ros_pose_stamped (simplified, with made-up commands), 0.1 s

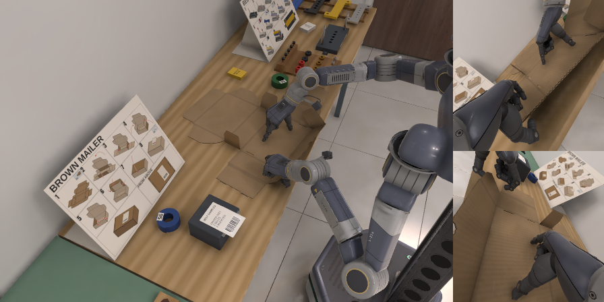R 546 -16 12, 1 0 -100, 42 91 1, 73, tips 14 -13 123, 15 106 124, 6 43 74, -10 40 66, -22 39 59. L 436 176 30, 19 -5 -98, -94 26 -20, 28, tips 16 -17 106, 16 -76 108, 6 -44 74, -10 -40 66, -21 -39 59. Base. Camera 66 928 1063, 41 -54 -74, -80 -59 -2
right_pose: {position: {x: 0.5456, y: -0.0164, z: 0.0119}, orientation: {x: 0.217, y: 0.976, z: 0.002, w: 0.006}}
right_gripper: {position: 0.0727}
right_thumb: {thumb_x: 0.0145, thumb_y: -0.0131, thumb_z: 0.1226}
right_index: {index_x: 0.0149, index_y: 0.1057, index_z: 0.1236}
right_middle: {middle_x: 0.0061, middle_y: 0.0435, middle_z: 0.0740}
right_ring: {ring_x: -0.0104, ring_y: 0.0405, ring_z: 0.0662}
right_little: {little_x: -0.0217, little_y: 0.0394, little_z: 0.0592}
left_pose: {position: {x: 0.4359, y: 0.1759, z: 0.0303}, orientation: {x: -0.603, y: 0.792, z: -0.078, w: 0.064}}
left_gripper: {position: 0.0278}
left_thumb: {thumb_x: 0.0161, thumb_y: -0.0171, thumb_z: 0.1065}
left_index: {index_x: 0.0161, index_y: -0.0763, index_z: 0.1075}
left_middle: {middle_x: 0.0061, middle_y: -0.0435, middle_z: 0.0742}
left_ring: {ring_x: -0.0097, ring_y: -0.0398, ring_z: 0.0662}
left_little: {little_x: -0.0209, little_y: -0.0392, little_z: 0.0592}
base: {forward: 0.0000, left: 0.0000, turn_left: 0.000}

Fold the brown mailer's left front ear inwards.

right_pose: {position: {x: 0.5433, y: -0.0179, z: -0.0074}, orientation: {x: 0.215, y: 0.977, z: -0.002, w: 0.001}}
right_gripper: {position: 0.0581}
right_thumb: {thumb_x: 0.0160, thumb_y: 0.0105, thumb_z: 0.1276}
right_index: {index_x: 0.0166, index_y: 0.0918, index_z: 0.1269}
right_middle: {middle_x: 0.0061, middle_y: 0.0433, middle_z: 0.0742}
right_ring: {ring_x: -0.0105, ring_y: 0.0407, ring_z: 0.0662}
right_little: {little_x: -0.0215, little_y: 0.0394, little_z: 0.0591}
left_pose: {position: {x: 0.4653, y: 0.1741, z: 0.0452}, orientation: {x: -0.565, y: 0.820, z: -0.072, w: 0.051}}
left_gripper: {position: 0.0274}
left_thumb: {thumb_x: 0.0158, thumb_y: -0.0175, thumb_z: 0.1066}
left_index: {index_x: 0.0163, index_y: -0.0759, index_z: 0.1077}
left_middle: {middle_x: 0.0061, middle_y: -0.0435, middle_z: 0.0736}
left_ring: {ring_x: -0.0098, ring_y: -0.0399, ring_z: 0.0655}
left_little: {little_x: -0.0206, little_y: -0.0392, little_z: 0.0590}
base: {forward: -0.0001, left: 0.0000, turn_left: 0.000}
